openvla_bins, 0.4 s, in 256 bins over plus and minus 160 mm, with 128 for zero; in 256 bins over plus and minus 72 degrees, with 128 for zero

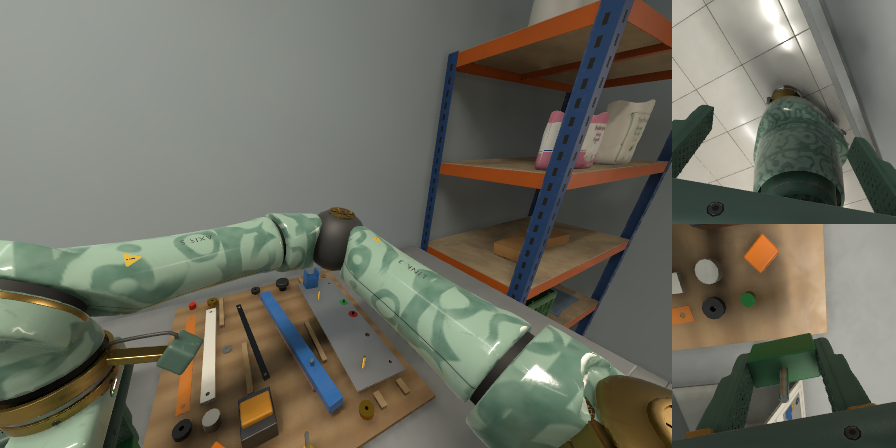R -221 250 227, 0 94 35, 53 30 -79, 49. L -368 416 -83, 6 95 30, 25 -31 92, 110. Base. Head -46 20. Camera 424, 0 -94 -35

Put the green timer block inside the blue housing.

144 120 148 128 129 128 90 128 128 128 128 128 128 255 128 128 128 128 128
